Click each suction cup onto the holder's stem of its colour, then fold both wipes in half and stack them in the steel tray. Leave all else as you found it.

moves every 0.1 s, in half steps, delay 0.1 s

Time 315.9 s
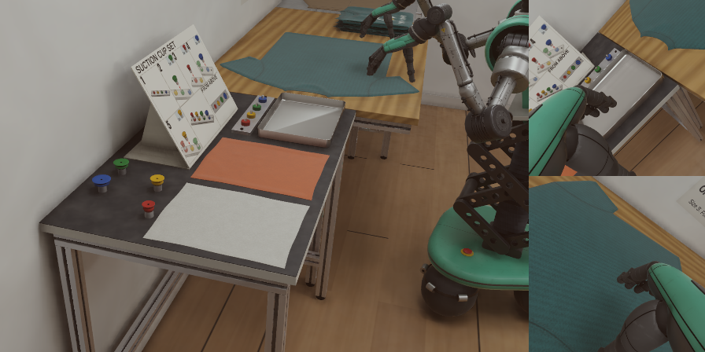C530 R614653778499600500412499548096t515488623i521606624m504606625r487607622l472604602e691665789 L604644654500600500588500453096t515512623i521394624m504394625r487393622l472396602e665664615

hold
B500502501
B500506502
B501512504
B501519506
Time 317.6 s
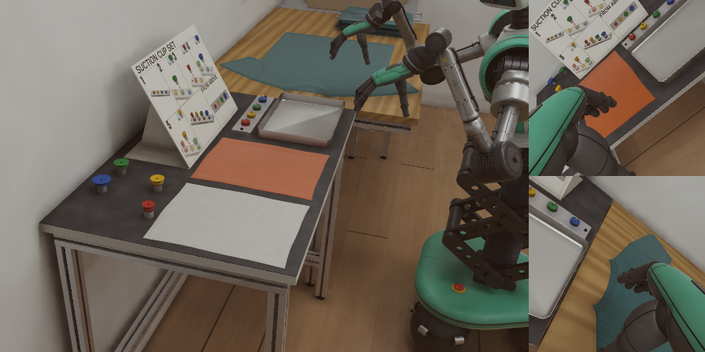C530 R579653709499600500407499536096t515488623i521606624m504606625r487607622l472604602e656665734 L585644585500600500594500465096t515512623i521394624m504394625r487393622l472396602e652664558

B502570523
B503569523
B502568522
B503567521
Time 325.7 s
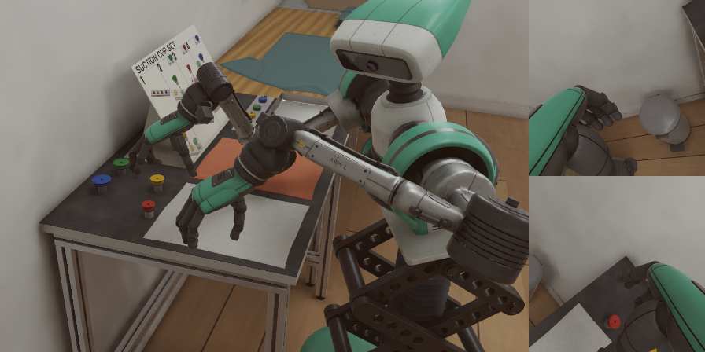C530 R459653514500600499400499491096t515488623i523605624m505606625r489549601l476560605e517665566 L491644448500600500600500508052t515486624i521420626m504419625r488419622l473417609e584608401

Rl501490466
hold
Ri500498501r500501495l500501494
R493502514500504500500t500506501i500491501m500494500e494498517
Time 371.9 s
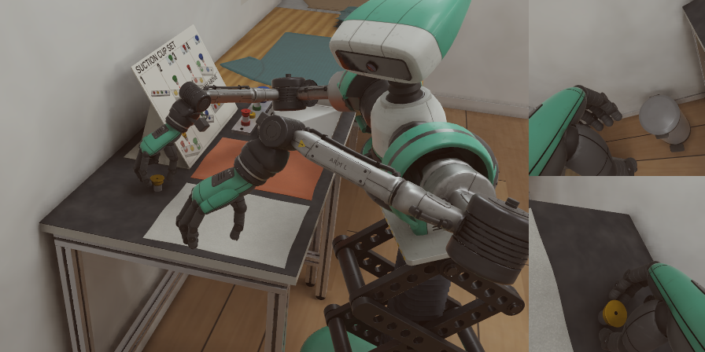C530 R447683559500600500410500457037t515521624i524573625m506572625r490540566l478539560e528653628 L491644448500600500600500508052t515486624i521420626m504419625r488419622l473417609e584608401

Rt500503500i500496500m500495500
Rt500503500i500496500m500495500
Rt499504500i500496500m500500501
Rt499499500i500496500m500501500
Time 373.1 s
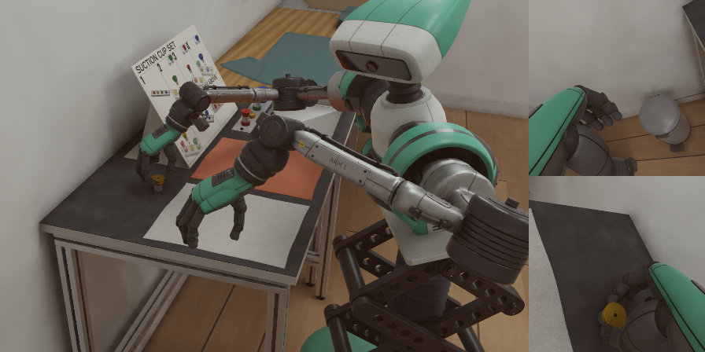C530 R447683559500600500410500457024t515526624i523564625m506566625r490540562l479540555e528653628 L491644448500600500600500508052t515486624i521420626m504419625r488419622l473417609e584608401

Rt501514496r500500497l500500498
Rt501515496l500500498
R500494500t501516496r500501497l500501498
R500472500m500492497l500501498
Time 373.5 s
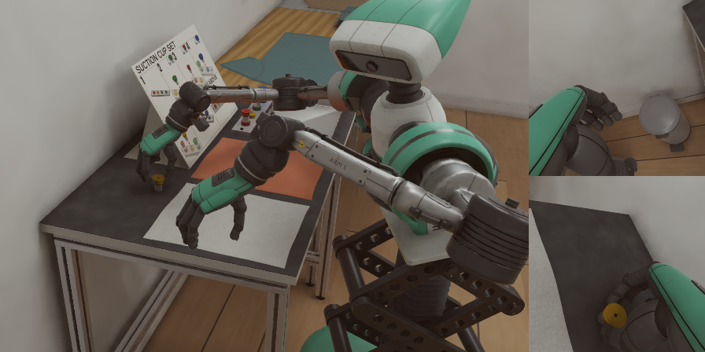C530 R447683559500600500410500457023t515527624i523564625m506565625r490540559l479540553e528653628 L491644448500600500600500508052t515486624i521420626m504419625r488419622l473417609e584608401

R501446503501502503500t500516496e491476501
R507420511502504501500i499492498m500491497r499501499l500501499e493466506
R514408526500508500500
R528428555499516497500r500501499
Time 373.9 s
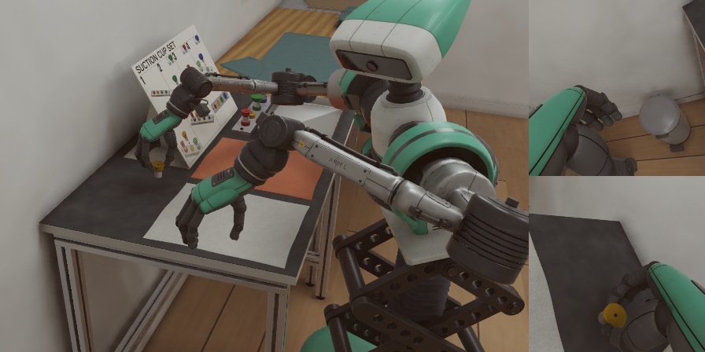C530 R448672561499600500409500459023t515527624i523564625m506565625r490542556l478542551e527649629 L491644448500600500600500508052t515486624i521420626m504419625r488419622l473417609e584608401

R542460582499522497500t501518494i499492497m500490496r500501499
R550488600499526497500
R553498603499528497500
R553502603501528496500t501518495
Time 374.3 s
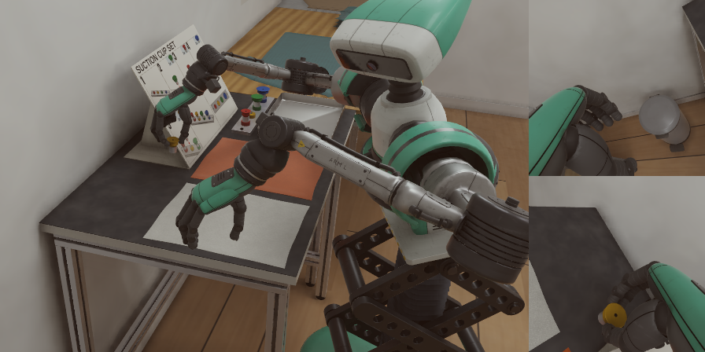C530 R456664577500600499404500474022t515527624i523563625m507565625r490543556l478542551e536644638 L491644448500600500600500508052t515486624i521420626m504419625r488419622l473417609e584608401

R553502603501528496500
R551502602500528496500
R553502603500528496500
R553502603500528496500
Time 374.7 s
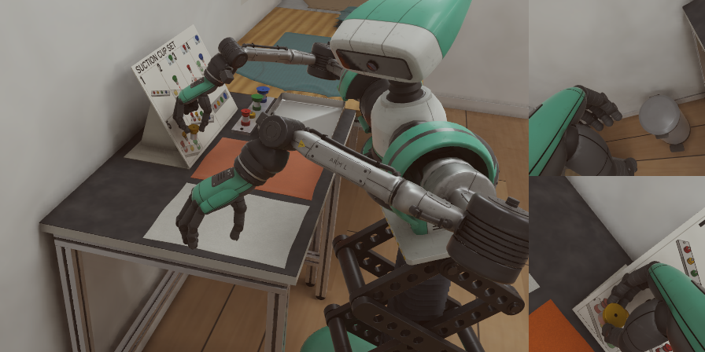C530 R467665597502600499400502493022t514527624i523563625m507565625r490543556l478542551e554636650 L491644448500600500600500508052t515486624i521420626m504419625r488419622l473417609e584608401

R553500603501528498500
R552500601499528497500e596426506
R552500601499528497500e591440498
R551500602500528496500e581446490
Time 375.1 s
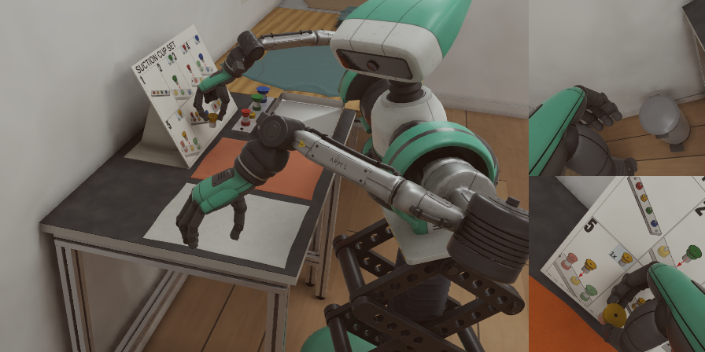C530 R477665617503600498401504512022t514527624i523563625m507565625r490543556l478542551e574620654 L491644448500600500600500508052t515486624i521420626m504419625r488419622l473417609e584608401

R553502603501528496500e577448484
R554502601501528496500e571456482
R554500601501528498500e565466480
R553502603499528497500
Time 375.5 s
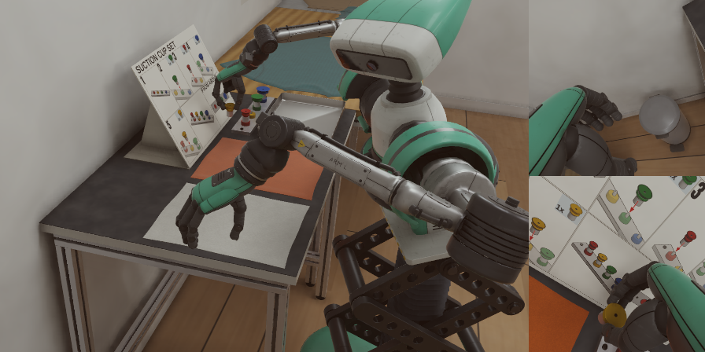C530 R488666638505600497405505531022t514527624i523563625m507565625r490543556l478542551e590609651 L491644448500600500600500508052t515486624i521420626m504419625r488419622l473417609e584608401

R552502601499528497500
R549502597501528496500
R547500590501526496500
R541500577501522498500
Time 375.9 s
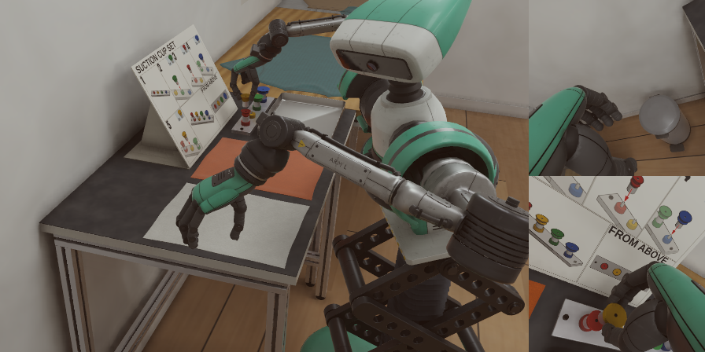C530 R498666658505600495413507549022t514527624i523563625m507565625r490543556l478542551e601604647 L491644448500600500600500508052t515486624i521420626m504419625r488419622l473417609e584608401

R533500559501516498500
R519500535
R506500513501504498500
hold
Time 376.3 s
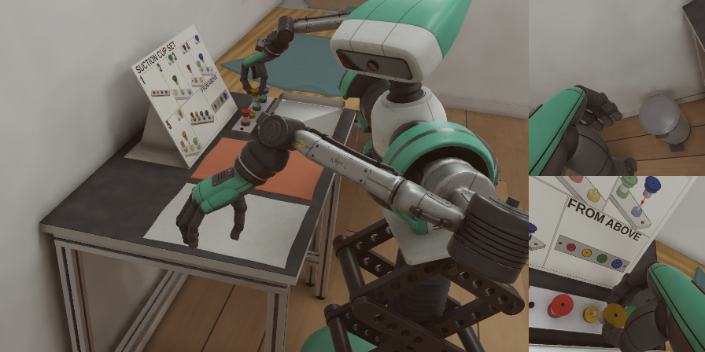C530 R504667668506600495418508557022t514527624i523563625m507565625r490543556l478542551e604603645 L491644448500600500600500508052t515486624i521420626m504419625r488419622l473417609e584608401

hold
hold
hold
R496510500
R491520501
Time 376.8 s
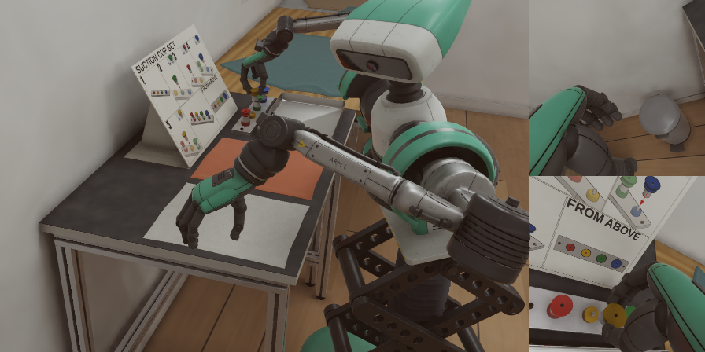C530 R504666668506600495419508558022t514527624i523563625m507565625r490543556l478542551e604603645 L491644448500600500600500508052t515486624i521420626m504419625r488419622l473417609e584608401

R489528500
R491528501500498500500
R493528502
R495526502
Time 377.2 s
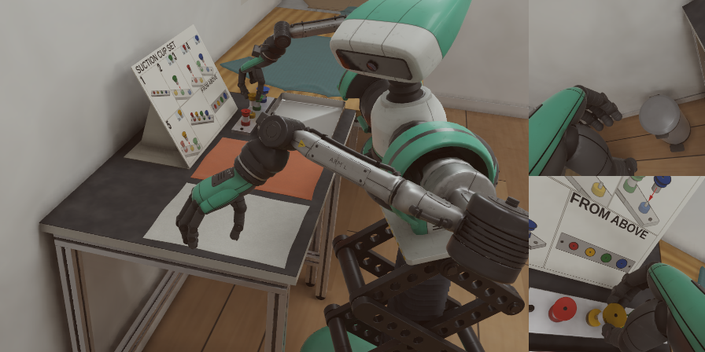C530 R502671668506600495418508557023t514527624i523563625m507565625r490543556l478542551e602604646 L491644448500600500600500508052t515486624i521420626m504419625r488419622l473417609e584608401

R496526500
R500524500
R502516501
Ri500492498m499489496
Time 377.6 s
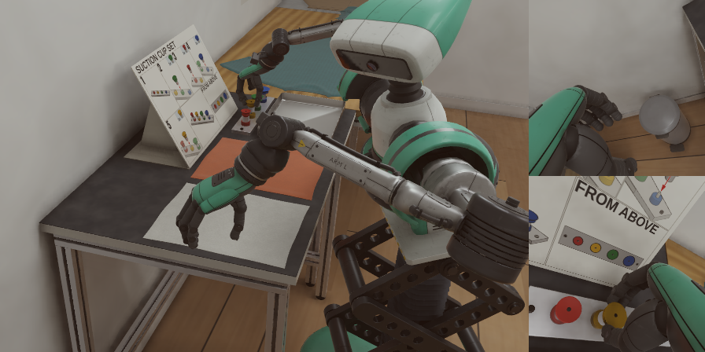C530 R501677668506600495418508557024t514526624i523564625m507566625r490543556l478542551e600604647 L491644448500600500600500508052t515486624i521420626m504419625r488419622l473417609e584608401

hold
hold
Rt501510498i499496499m500494498
Rt500499500i499500500m501500500
Ri499501500m500501500
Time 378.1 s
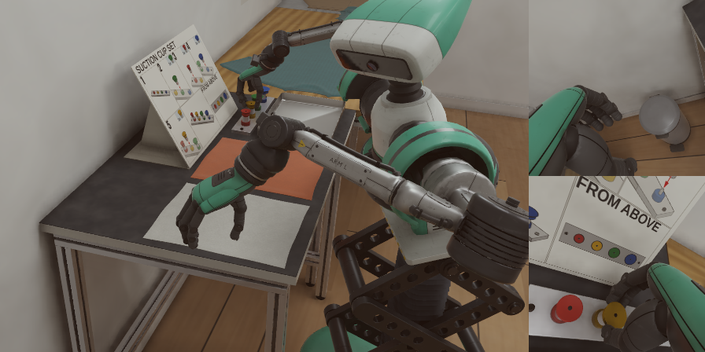C530 R501677668506600495418508557025t514525624i525564625m506566626r490543556l478542551e600604647 L491644448500600500600500508052t515486624i521420626m504419625r488419622l473417609e584608401

Rt500499500i500502500m500501500
Rt500499500i500502500m500502500
Rt500498500i500503500m500503500
Rt500493500i500508500m500508500r500500503l501498502
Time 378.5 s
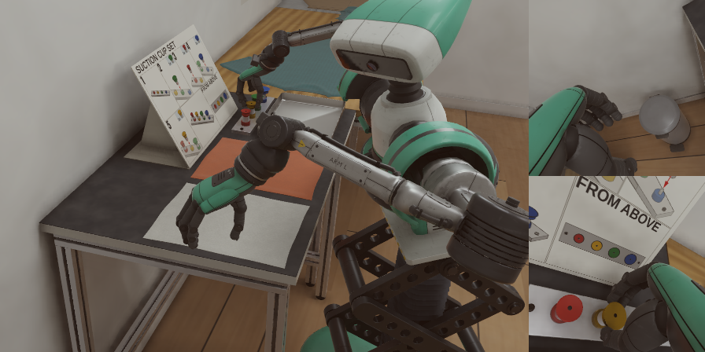C530 R501677668506600495418508557030t514523625i524567625m507568626r490543556l478542551e600604647 L491644448500600500600500508052t515486624i521420626m504419625r488419622l473417609e584608401

Rt501494500i500508500r500499504l500499503
Rt501497500r500498507l501498506
Rl500499504
Rt500501500r500500503
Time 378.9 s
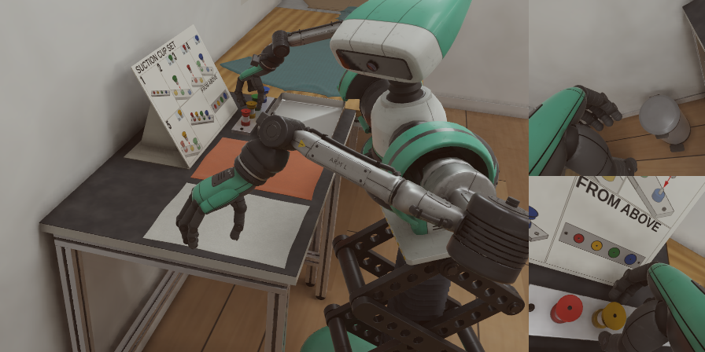C530 R501677668506600495418508557044t515517624i524575625m507576626r490541560l478540554e600604647 L491644448500600500600500508052t515486624i521420626m504419625r488419622l473417609e584608401

Rr500500502l500500502
R501490498501500503500r500500502
R501474498505500508500r500500502
R509464493509500510500r500500502l500500501
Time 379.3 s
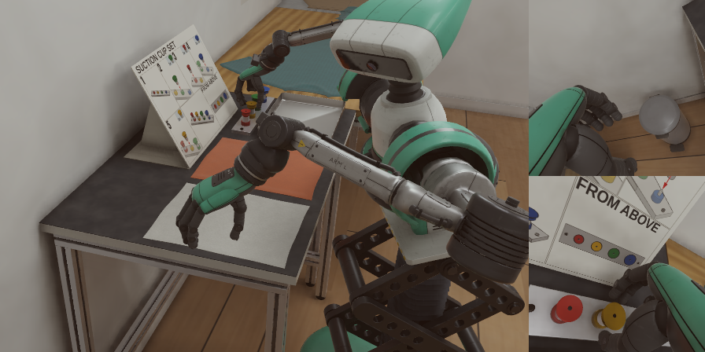C530 R501676668505600495418507557043t515518624i524575625m507576626r490541565l478540558e600604647 L491644448500600500600500508052t515486624i521420626m504419625r488419622l473417609e584608401

R523470483507500509500
R533486476e540492479
R532504478
R521516484500500500500l501499501
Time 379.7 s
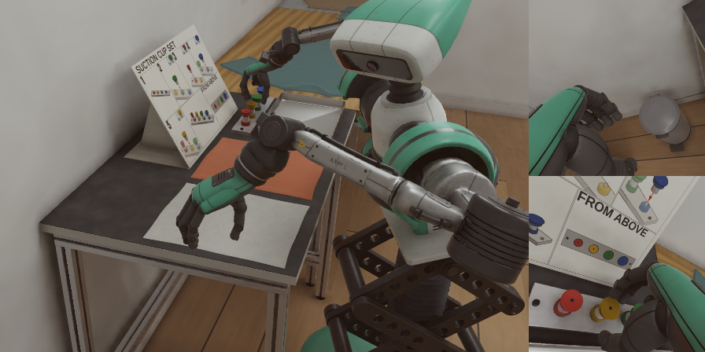C530 R506672665500600500418500557043t515518624i524575625m507576626r490541566l478540559e607602643 L491644448500600500600500508052t515486624i521420626m504419625r488419622l473417609e584608401

R508520495
R503520499
R503518499
R503522499i500501500
